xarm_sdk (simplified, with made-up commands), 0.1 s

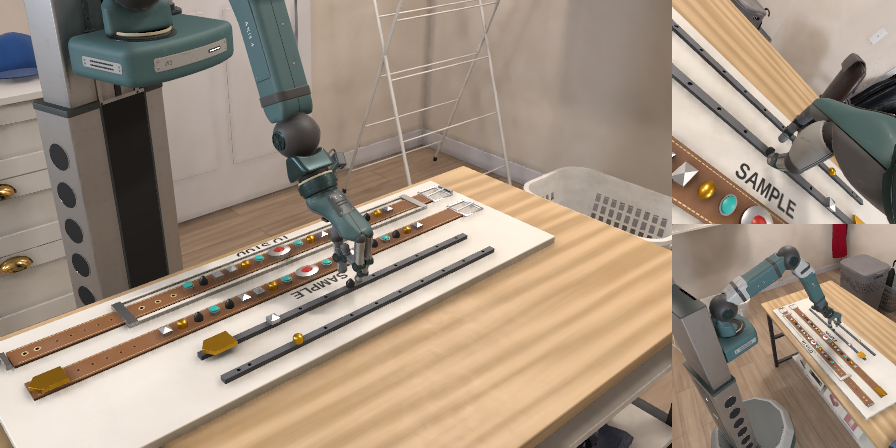R 652 -146 775, 1 0 -100, 96 -26 1, 12, tips 15 28 125, 15 66 125, 6 43 74. Base. Camera 1165 -978 1382, -48 74 -47, 84 55 0
arm.set_servo_cartesian([652.3, -146.1, 774.9, 179.5, 0.0, 74.7])
arm.set_gripper_position(108)
arm.move_thumb(15.1, 27.6, 124.7)
arm.move_index(15.0, 66.3, 125.4)
arm.move_middle(6.1, 43.2, 73.6)
base.move(0.0, 0.0, 0.0)

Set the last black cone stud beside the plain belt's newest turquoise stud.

arm.set_servo_cartesian([652.5, -145.8, 774.1, 179.3, 0.0, 74.6])
arm.move_thumb(15.3, 27.7, 124.7)
arm.move_index(15.6, 66.6, 125.5)
arm.move_middle(6.0, 43.3, 73.9)
